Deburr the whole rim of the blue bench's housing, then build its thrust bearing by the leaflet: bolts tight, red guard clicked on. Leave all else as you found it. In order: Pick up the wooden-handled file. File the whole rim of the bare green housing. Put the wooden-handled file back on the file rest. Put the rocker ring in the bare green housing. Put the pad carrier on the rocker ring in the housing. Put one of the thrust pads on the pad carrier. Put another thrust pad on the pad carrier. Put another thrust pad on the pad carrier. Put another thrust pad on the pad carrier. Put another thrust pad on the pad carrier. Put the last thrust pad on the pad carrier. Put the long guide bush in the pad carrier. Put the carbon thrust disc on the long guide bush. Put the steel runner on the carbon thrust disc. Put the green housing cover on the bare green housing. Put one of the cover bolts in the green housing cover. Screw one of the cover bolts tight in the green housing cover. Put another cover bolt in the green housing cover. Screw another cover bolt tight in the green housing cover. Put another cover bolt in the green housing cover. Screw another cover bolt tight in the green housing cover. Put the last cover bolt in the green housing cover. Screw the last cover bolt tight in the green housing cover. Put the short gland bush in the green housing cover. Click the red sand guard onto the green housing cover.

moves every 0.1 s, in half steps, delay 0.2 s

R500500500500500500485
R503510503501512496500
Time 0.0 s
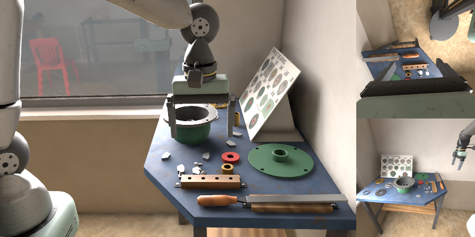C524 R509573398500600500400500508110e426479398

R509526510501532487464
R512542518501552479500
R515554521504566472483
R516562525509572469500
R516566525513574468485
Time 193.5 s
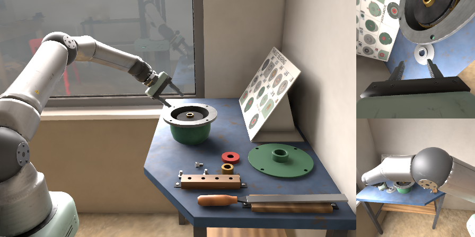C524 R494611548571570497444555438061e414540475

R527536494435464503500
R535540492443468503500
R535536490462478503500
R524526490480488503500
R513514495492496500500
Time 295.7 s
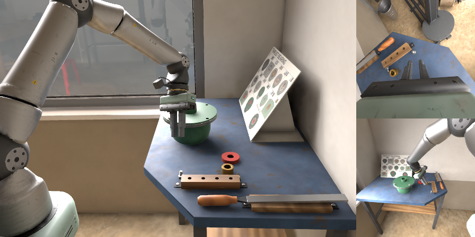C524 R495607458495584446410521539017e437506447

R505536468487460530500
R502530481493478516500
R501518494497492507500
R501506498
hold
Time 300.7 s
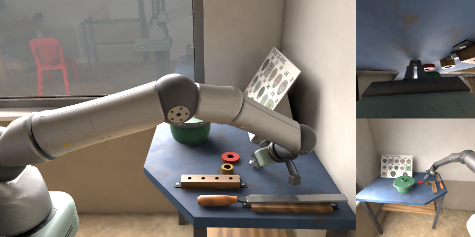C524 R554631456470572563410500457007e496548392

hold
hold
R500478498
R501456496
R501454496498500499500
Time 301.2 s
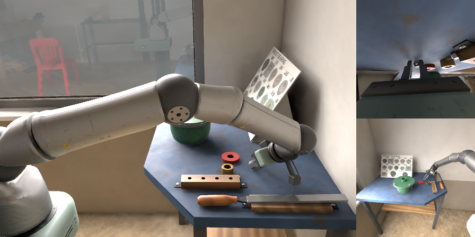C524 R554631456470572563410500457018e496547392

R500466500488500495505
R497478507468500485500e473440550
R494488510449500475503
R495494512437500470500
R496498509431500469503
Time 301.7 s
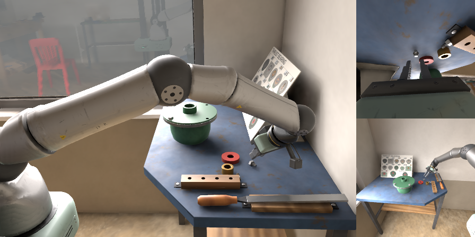C524 R554621456476583550410500457026e489533401

R496498511429500468500
R496498511430500465500
R496496509430500465500
R496496509428500466500
R496498511431500467500
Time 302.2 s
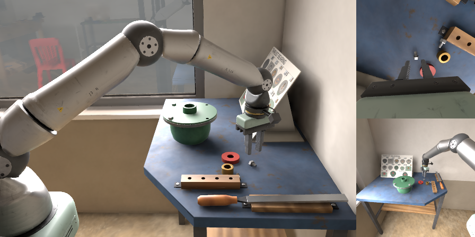C524 R553620459505599490410500457029e474526432

R495500514435500468503
R496504511449498475500
R498508509465498484500
R498506500482500492500
R498504500
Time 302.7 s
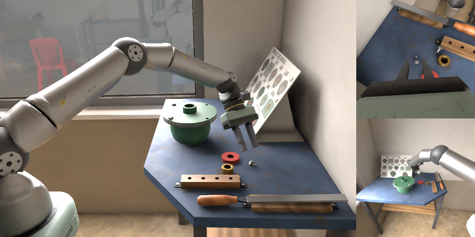C524 R552620462529575440410500457032e463543454

hold
hold
hold
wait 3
R502518491500502500500
R505534485
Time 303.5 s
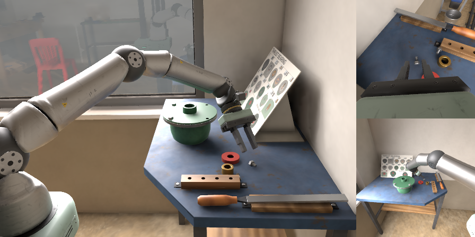C524 R552621462531571436410500457032e463544455

R507538484500502500500
R505532486
R504526491
R502522491
R501514496
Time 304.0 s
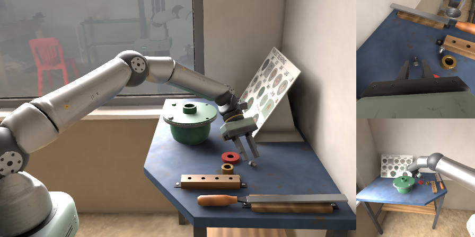C524 R553629458530571436409500458032e465549455

hold
R500500500
R500500500500500500480
hold
hold
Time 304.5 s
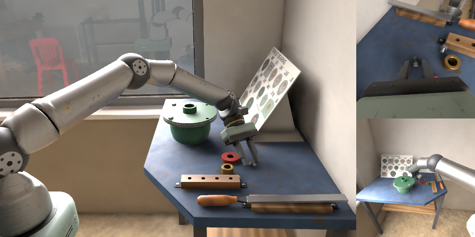C524 R553632457530571436409500458032e465550455

hold
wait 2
R500478500502500500500
R497454505507500503500
R483440516521500511500
R470438530538500520500
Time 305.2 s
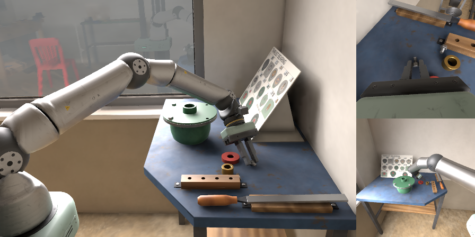C524 R553628458530571437409501458018e465545454

R459440543553502524500
R451446553563500530500
R450452557568500533500
R450456557569500533500
R448458560569500533500
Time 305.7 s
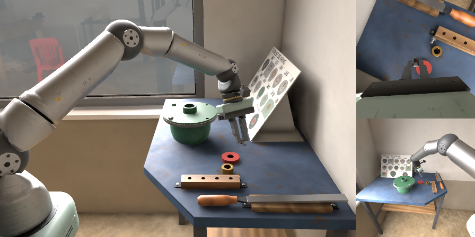C524 R543612469512596475409500458018e465520437

R448460560568500533500
R448464558568500535500
R449466555569500533500e530490425
R453470552567500529500
R458478547558500527500
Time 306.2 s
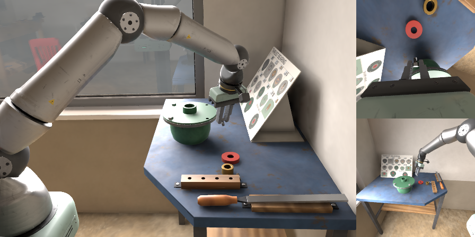C524 R529602484482591537409499458018e471511415

R472494531542500521500
R484506518528500514500
R492508508
hold
R500500500
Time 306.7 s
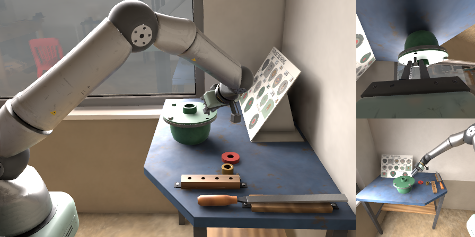C524 R520599494467564569410500457018e478515405

hold
hold
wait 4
R500506500
R498510500
R498514500
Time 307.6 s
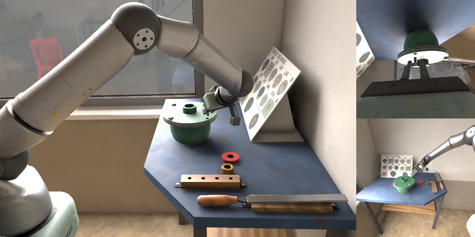C524 R520599494467564569410500457018e478515405

R500516500
R502516500
R500514500
R500508500
hold
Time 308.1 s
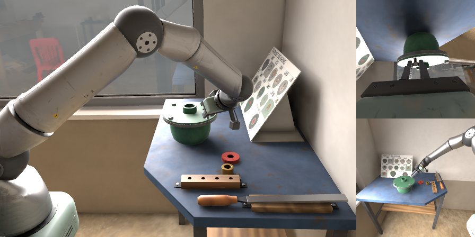C524 R520603494467564569410500457018e480517405

hold
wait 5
R502500501500500500511
hold
hold
hold
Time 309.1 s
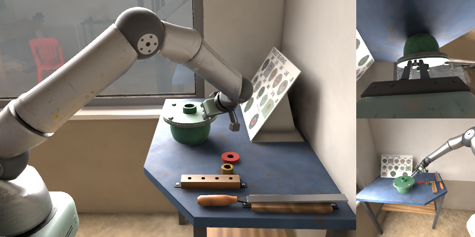C524 R520604494467564569410500457029e480518406

R498500500493492487500
R498500499478478466500
R498500500464468453500
R500500500460464452500
R502498500458462454500
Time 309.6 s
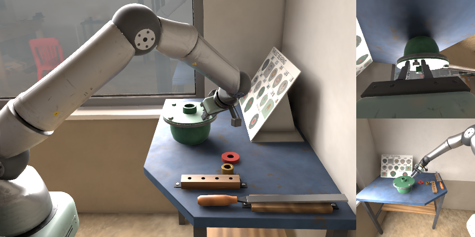C524 R520604494472576558416509447029e474513413

R502498500455460459500
R500500500452456464500
R500504500451454466500
R500504500463440474500
R498502500482412486500
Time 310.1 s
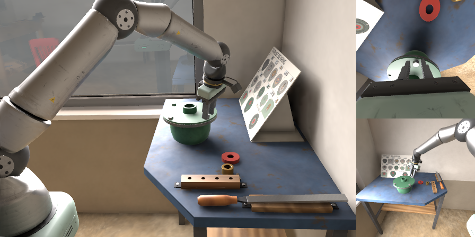C524 R520604494492599513448508415029e462511431

R501502498495394495500
R502500500500388500500
R499500502500412500500
R500500500500458500500
hold
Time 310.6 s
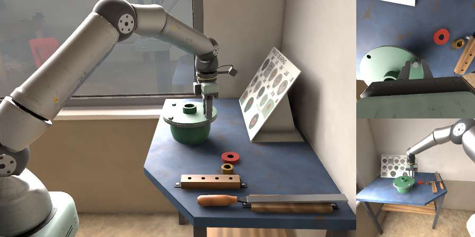C524 R521604494500600500533500406029e464513430

hold
hold
R498500500500550500471
R498502500502600500500
R498500500502616500500
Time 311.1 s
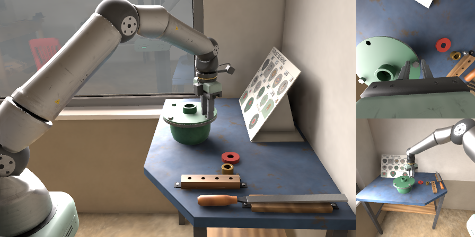C524 R520604494500600500538500408029e464513431

R498500500500616500500
R498500500500614500500
R499500502500614500500
R499500502500614500500
R499500502500614500500
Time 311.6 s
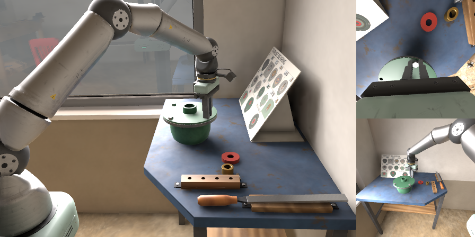C524 R520604493500600500435500424015e458512436

R499500502500614500500
R499500502500614500500e476506528
R500500502500616500500
R500500502500614500500
R500500502502614500500
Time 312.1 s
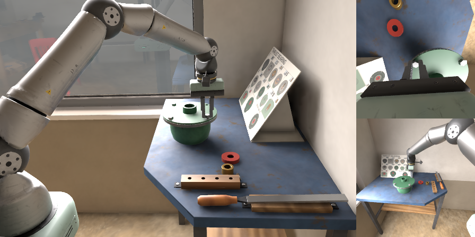C524 R520604493500600500403500523015e452513443

R500500502502616500500
R500500502500616500500
R500500502500614500500
R502500501500614500500
R502500501500614500500
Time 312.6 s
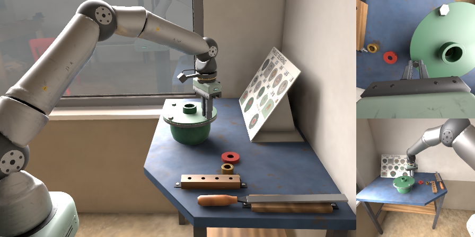C524 R520604493500600500477500597015e447515449

R502500501500614500500
R502500500500614498500
R502500500500614498500e480518527
R502500500500614500500
R500500500500614500500
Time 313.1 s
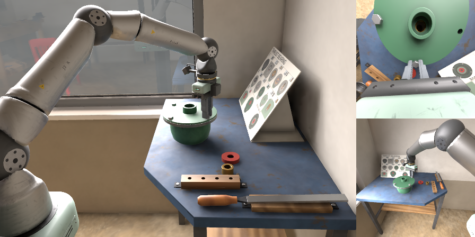C524 R520604494500600500576500565015e443519455

R500500500500616500500
R500500500500616500500
R500500498500614500500
R500500498498614500500
R500500500498606500500
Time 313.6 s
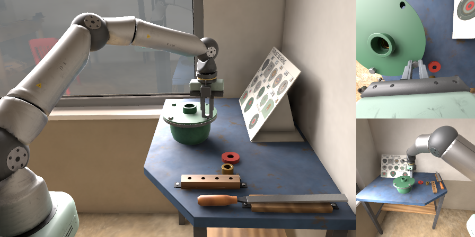C524 R520604494500600501592500461015e439524461

R498500500500564500500
R498500500500522500500
hold
hold
R498500500500452500511e501498498
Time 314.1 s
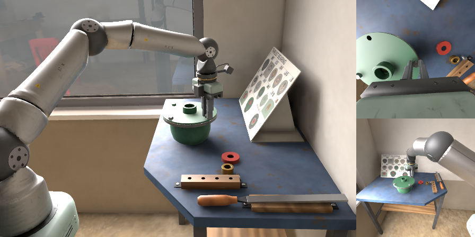C524 R520604494500600500551500414015e437527463

R498500500500406500500
R500500498500392500500
R501500498500390500500
R500500500500392500500
R500500500500392500500
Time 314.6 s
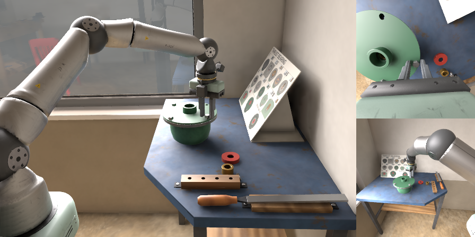C524 R520604494500600500593500464026e439523460

R500500500500392500500
R500500500500390500500
R500500500500390500500
R500500500500392500500
R500500500500392500500e513490485
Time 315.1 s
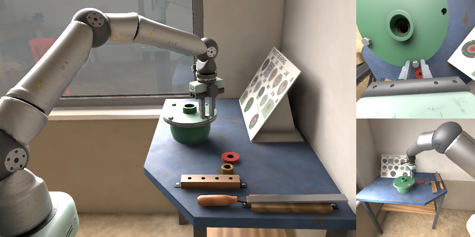C524 R520604494500600500577500563026e444518454

R500500500500392500500
R500500500500392500500
R502498500500392500500
R500500500500392500500
R500500500500392500500
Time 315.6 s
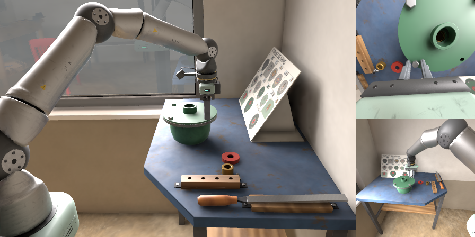C524 R520604493500600500484500599026e448515448

R500500500500390500500
R500500500500390500500
R500500500500392500500
R500500500500392500500
R500500500500392500500
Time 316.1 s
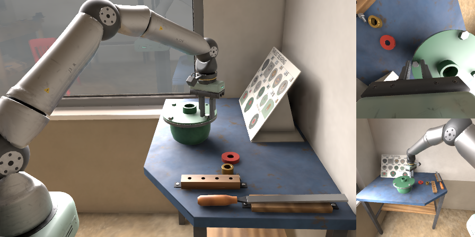C524 R520604494500600500403500525026e453513442

R500500500500392500500
R500500500500392500500
R500500500500392500500
R500500500500392500500e513498485
R500500500500392500500
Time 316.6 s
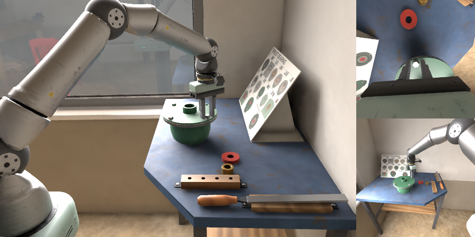C524 R520604494500600500422500437026e459512436

R498500500500392500500
R500500500500392500500
R500500500500390500500
R500500500500398500500
R500500500500438500500
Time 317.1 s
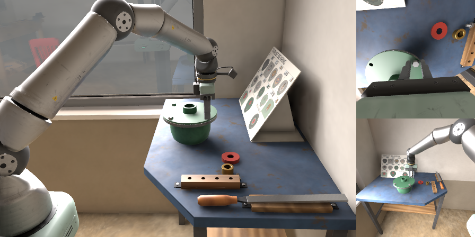C524 R520604494500600500516500401026e463513431

R500500500500480500500
hold
hold
R500500500502548500474
R500500500502594500500
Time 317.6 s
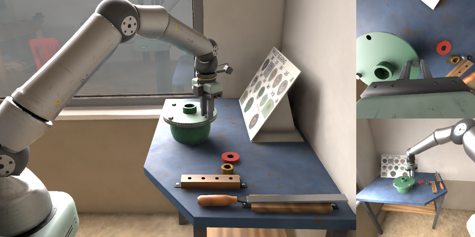C524 R520604494500600500552500414026e465513430

R500500500500606500500
R500500500500608500500
R500500500500610500500
R500500500500608500500
R500500502500608500500
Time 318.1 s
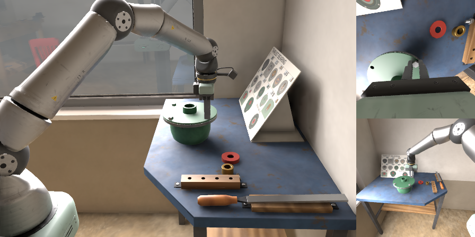C524 R520604493500600500467500405016e460512435

R500500502500608500500
R500500502500608500500
R500500502500608500500
R500500502500610500500
R500500502500610500500
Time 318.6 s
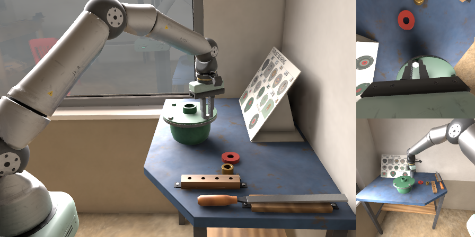C524 R520605493500600500402500481016e455512441

R500500502500608500500
R500500502500608500500e477508526
R500500502500608500500
R500500502500608500500
R500500502500608500500
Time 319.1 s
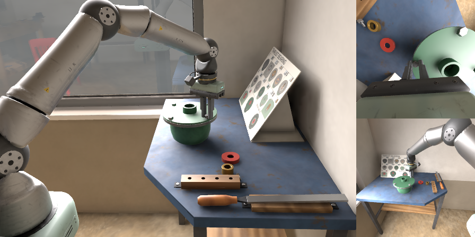C524 R520605493500600500434500576016e449514447

R500500502500610498500
R500500500500608498500
R500500500500608500500
R500500500500610500500
R500500500500610500500
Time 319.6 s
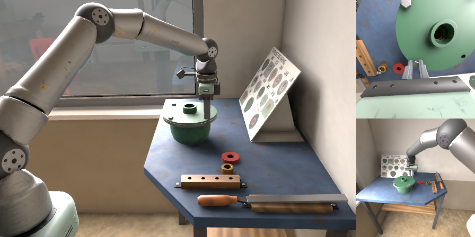C524 R520605494500600500533500595015e445517453

R500500500500608500500
R500500500500608500500
R500500500500608500500e481520523
R500500500500608500500
R500500500500608500500
